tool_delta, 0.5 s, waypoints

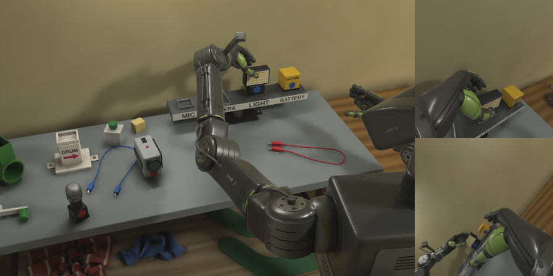R 405 765 1159, -93 -17 33, 35 -11 93, 96, tips 15 -12 123, 21 106 124, 4 106 125, -13 107 122, -28 104 102. L 136 754 1328, 70 68 19, 11 16 -98, 53, tips 15 -13 124, 21 -81 125, 4 -81 125, -12 -81 121, -28 -83 109. Base. Camera 926, 0 61 79, 100 0 0

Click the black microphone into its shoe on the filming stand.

R622513521 L602477392500500500499t501501500i500500500m500500500r499500500l500500500
